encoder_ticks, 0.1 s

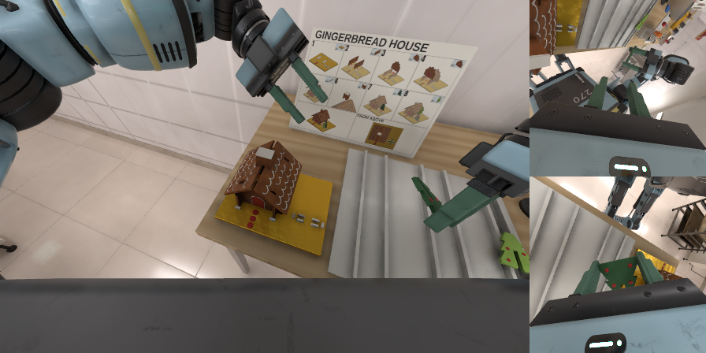R joints 113 79 -68 130 -51 97 -143, 296 -281 170, -31 37 -88, -27 85 45, 63. L joints 132 14 -96 72 -16 78 40, 452 -72 266, -59 -65 -48, 10 -65 75, 36. Torso joints 398. Base. Head 0 54. Camera 190 0 432, 59 0 -81, 0 -100 0
3338,2948,1270,3529,1470,3147,423,63,3546,2210,959,2868,1863,2936,2506,36,398,0,0,2048,2048,2663

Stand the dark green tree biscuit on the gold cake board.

3375,2828,1259,3452,1492,3132,365,53,3539,2147,962,2830,1859,2906,2514,36,397,0,0,2048,2048,2663
